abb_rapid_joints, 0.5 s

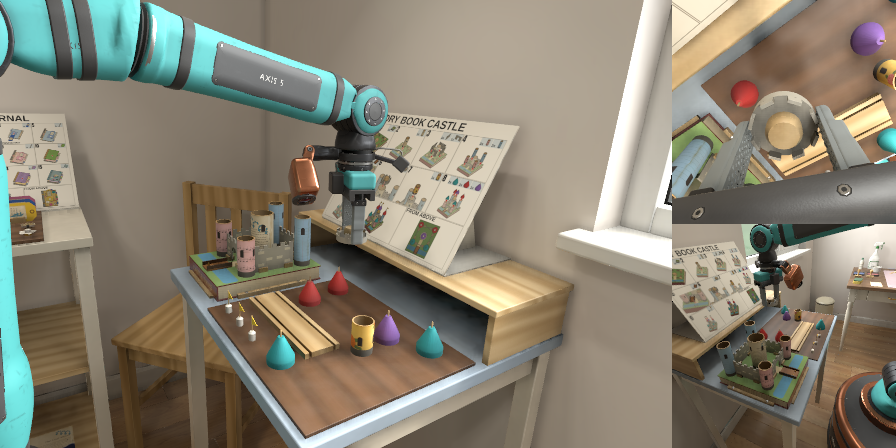R joints -22 -1 104 0 77 -155, 601 211 158, 1 0 -100, -6 -100 0, 57. Camera 334 -547 415, 28 91 -29, 96 -28 4
MoveAbsJ [-21.5,-1.4,103.6,-0.4,77.4,-155.1], vmax, fine, tool0;
g_MoveTo 57.0;

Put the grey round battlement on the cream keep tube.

MoveAbsJ [-34.2,-3.2,101.6,-0.7,81.0,-145.2], vmax, fine, tool0;
g_MoveTo 54.8;
